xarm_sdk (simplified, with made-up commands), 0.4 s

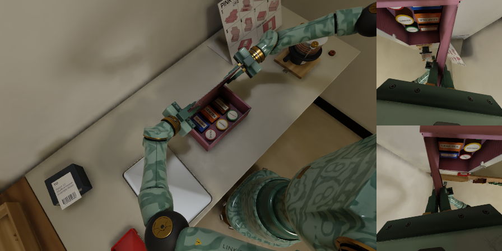R 563 -92 184, 14 92 -37, -95 2 -31, 7. L 565 87 185, 11 -93 -36, 95 -1 32, 9. Base. Camera 316 327 827, 30 -24 -92, -68 -73 -3
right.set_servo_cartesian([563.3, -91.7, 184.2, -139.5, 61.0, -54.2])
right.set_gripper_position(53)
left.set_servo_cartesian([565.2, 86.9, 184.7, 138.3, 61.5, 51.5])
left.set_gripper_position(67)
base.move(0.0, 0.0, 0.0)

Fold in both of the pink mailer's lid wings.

right.set_servo_cartesian([548.4, -87.7, 178.2, -128.1, 57.8, -45.1])
right.set_gripper_position(404)
left.set_servo_cartesian([554.8, 83.6, 180.4, 126.8, 57.5, 43.5])
left.set_gripper_position(0)
base.move(-0.2, 0.0, 0.0)
